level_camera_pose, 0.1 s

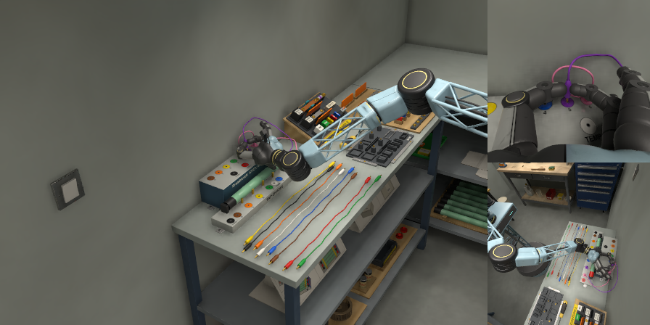R -57 971 1716, -60 8 79, 78 -12 61, 3, tips 0 -15 159, 30 95 176, 0 11 161, -30 94 176. Base. Camera 1099, -4 52 85, 100 7 0
R486743679440508579578488561003t500500500i500500500m500500500r500500500 B500500500

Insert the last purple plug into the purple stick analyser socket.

R486744679440508579578488561000t500519487i500501499m500470478
